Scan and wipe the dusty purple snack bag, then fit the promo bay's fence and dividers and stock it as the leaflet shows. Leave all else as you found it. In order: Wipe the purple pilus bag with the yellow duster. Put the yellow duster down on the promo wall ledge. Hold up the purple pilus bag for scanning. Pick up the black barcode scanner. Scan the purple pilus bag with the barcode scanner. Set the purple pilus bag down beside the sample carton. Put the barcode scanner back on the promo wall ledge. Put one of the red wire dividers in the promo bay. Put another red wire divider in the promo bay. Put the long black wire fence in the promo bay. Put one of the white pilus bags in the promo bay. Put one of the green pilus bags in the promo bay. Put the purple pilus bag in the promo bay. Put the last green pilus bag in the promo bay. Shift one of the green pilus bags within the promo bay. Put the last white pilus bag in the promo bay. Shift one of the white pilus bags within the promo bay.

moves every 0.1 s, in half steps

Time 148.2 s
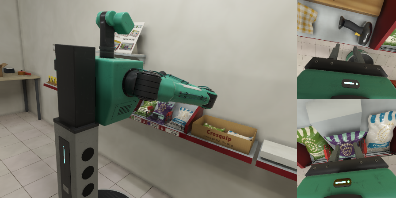C515 R538593581521594528580500440044e586556496 L437591630516597521580500440044e338537595

R525518524482500513500e492498513
R522520526492500506500e491502514
R518520521497500502500
R515514516
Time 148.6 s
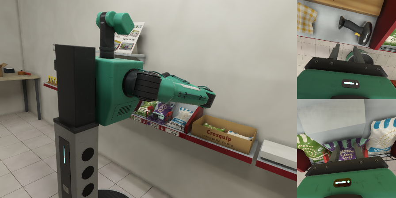C515 R542597586516596521580500440044e585556498 L437591630516597521580500440044e338537595

R514510515
R512506516
R508494517
R504486519
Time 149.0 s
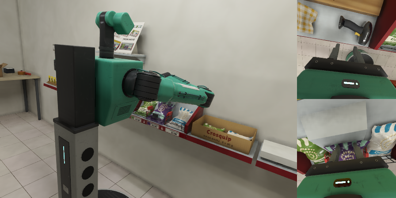C515 R543597590516596521580500440044e584556500 L436591630516596521580500440044e338537595

R504484522
R504480522
R506480521
R506482521
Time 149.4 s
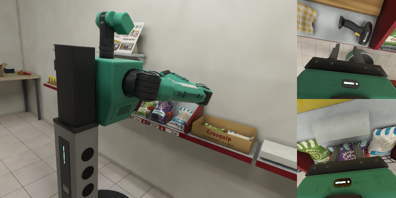C515 R543593593516597520580500440044e582554503 L437591630516597521580500440044e338537595

R506488515
hold
hold
hold
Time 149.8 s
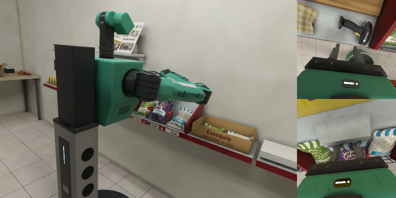C515 R543592594516597521580500440044e581553504 L437591630516597521580500440044e338537595

hold
hold
hold
hold
